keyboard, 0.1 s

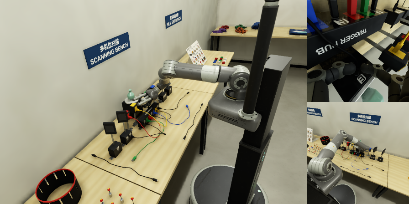R -165 853 1324, -73 59 -35, -27 -72 -64, 9, tips 0 -16 157, 30 119 161, 0 16 160, -30 119 162. Base. Camera 956, -4 52 85, 100 8 0

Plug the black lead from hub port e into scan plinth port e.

> d1 z6 thumb 0 -1 0
